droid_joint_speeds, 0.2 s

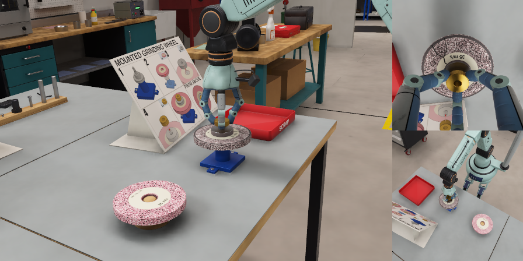R joints 6 17 91 1 61 -61, 488 -55 120, 0 0 -100, 58 81 0, 30, tips 0 -23 146, 19 13 146, -20 11 145. Torso joints 207. Base. Camera 94 827 476, 44 -82 -37, -89 -45 -5

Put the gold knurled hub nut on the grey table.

[-0.01, 0.01, -0.01, -0.03, 0.02, -2.04, 0.89, 0.000, 0.000, 0.000, 0.000, 0.000, 0.000, 0.000, 0.000, 0.000, 0.000, 0.000, 0.000, 0.00]
